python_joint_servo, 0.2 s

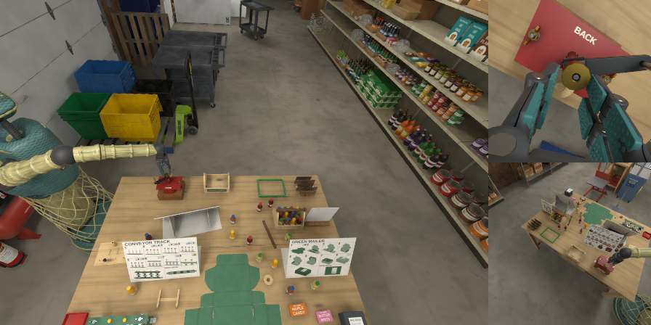R joints 119 -8 41 59 -34 -69 -76, 883 162 256, -1 -1 -100, -88 -48 1, 35. Torso joints 704. Base. Camera 1578 -708 1518, -9 66 -75, 98 20 6
arm.servo_j([2.076, -0.137, 0.709, 1.038, -0.598, -1.211, -1.333])
arm.gripper.move(0.035)
torso.move(0.704)
base.move(0.000, 0.000, 0.000)

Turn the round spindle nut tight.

arm.servo_j([2.076, -0.117, 0.705, 1.046, -0.601, -1.200, -1.347])
arm.gripper.move(0.034)
base.move(0.000, 0.000, 0.001)
